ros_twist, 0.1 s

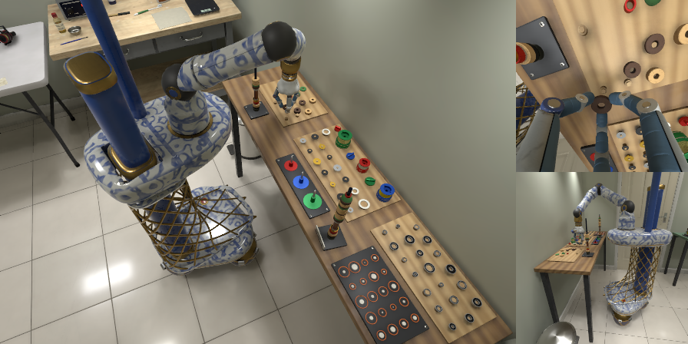R 470 -65 859, 0 1 -100, 43 -90 -1, 25, tips 0 -21 146, 17 10 146, -18 10 147. Base. Camera -251 -774 1760, 37 46 -81, 77 -63 -1

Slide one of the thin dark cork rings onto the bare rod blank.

twist: {linear: {x: -0.009, y: 0.095, z: 0.210}, angular: {x: 0.00, y: 0.00, z: 0.00}}
gripper: {position: 0.011}
thumb: {thumb_x: 0.000, thumb_y: 0.000, thumb_z: 0.000}
index: {index_x: 0.000, index_y: 0.000, index_z: 0.000}
middle: {middle_x: 0.000, middle_y: 0.000, middle_z: 0.000}
cmd_vel: {linear: {x: 0.000, y: 0.000}, angular: {z: 0.00}}
